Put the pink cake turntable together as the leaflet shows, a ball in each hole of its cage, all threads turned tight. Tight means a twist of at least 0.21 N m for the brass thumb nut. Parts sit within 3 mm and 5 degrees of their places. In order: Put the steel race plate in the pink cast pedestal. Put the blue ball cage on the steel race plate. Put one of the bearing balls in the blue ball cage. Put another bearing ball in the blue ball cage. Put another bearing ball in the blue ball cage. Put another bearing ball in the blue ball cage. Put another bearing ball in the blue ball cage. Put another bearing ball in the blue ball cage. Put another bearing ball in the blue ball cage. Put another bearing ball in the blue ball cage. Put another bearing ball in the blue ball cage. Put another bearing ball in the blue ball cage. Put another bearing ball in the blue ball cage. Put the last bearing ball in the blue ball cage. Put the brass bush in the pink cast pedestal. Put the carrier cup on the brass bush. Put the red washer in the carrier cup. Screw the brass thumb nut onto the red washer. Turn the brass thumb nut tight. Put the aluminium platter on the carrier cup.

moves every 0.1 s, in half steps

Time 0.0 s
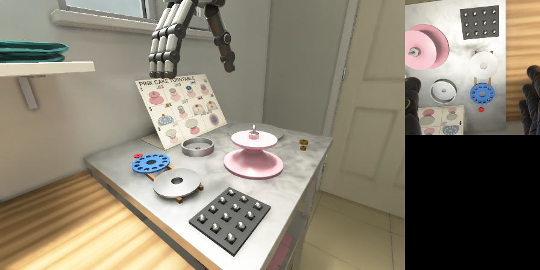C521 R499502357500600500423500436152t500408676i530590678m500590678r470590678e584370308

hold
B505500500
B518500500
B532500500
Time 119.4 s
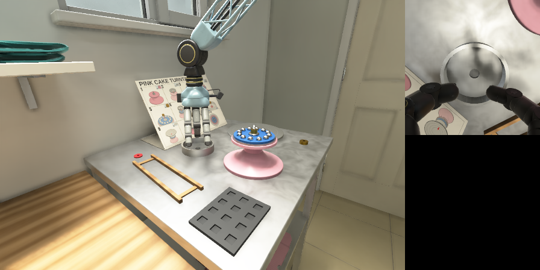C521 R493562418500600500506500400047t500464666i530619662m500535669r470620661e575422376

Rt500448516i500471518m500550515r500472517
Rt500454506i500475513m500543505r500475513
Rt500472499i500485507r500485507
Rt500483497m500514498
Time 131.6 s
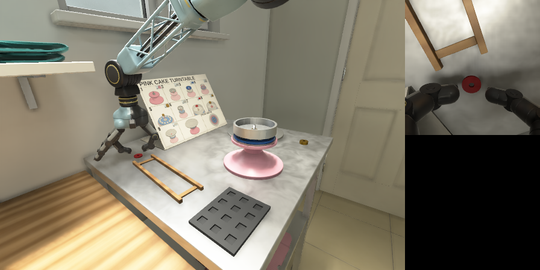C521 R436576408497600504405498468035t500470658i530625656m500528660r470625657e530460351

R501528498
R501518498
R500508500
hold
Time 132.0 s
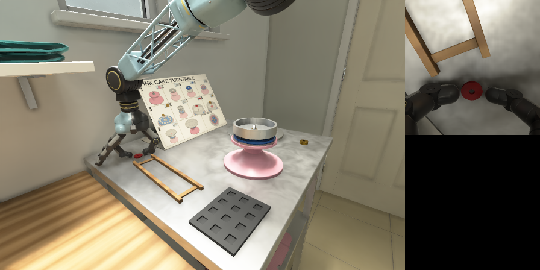C521 R436579408497600505405499468035t500470658i530625656m500528660r470625657e530463350

hold
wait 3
Rt500503500m500497500
Rt500505500m500495500
hold
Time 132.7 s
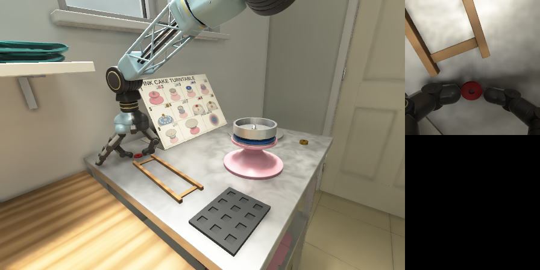C521 R436579408497600505405498468029t500473658i530625656m500525660r470625657e530463350

Rt500504500m500495500
Rt500503500m500495500
Rt500503500
Rt500503499m500495500
Rt500500499i500499501m500498499
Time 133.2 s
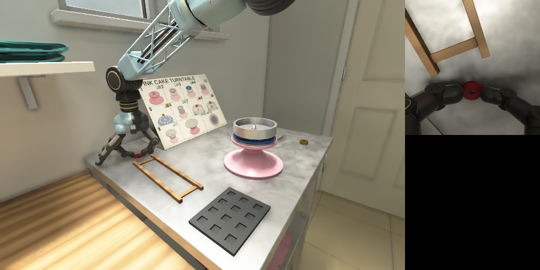C521 R436579408497600505405498468021t500476659i530625657m500521661r470625657e530463350

Rt500501498i500494505m500496498r500495504
Ri500493506r500493506
Rt500503499i500492506m500495498r500493506
Ri500492506r500492506
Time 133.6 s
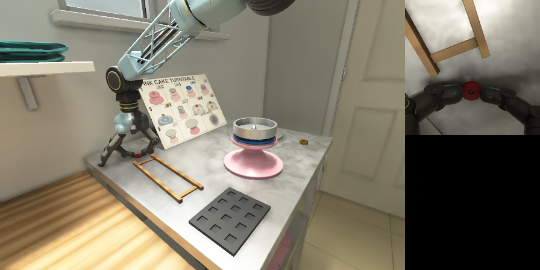C521 R436579408497600505405498468021t500475658i530617663m500520660r470618663e530463350

Ri500492506r500492506
Ri500492505r500493505
R502492501i500492505r500494504
R503480500i500492505
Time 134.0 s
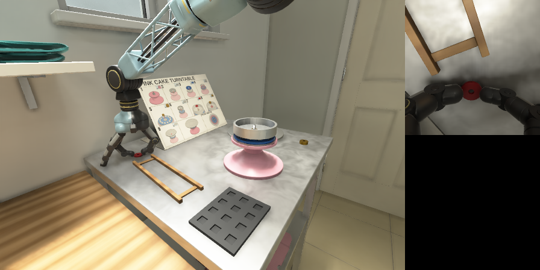C521 R436578408496600504405498468021t500475658i530610668m500520660r470609669e530462351

R514466495
R536456489i500497502r500497502
R558450483
R573452479
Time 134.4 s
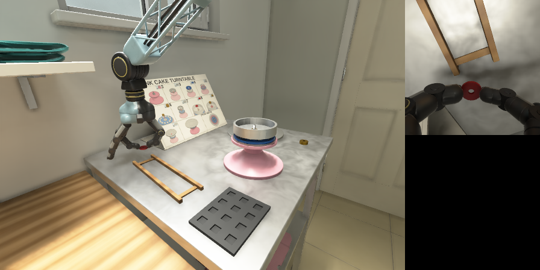C521 R443570405496600505405498468021t500475658i530606670m500520660r470607670e534445352

R579454474
R586454472
R593452472
R596452472
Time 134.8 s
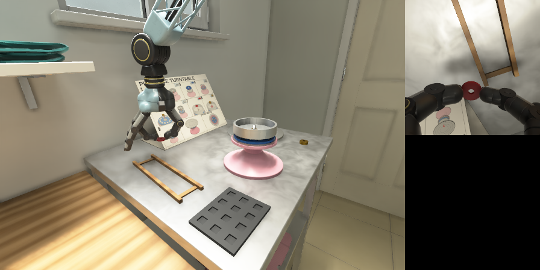C521 R462560399496600505405498467021t500475658i530606670m500520660r470606671e545420351

R594454471
R594456471
R595456473
R596456475
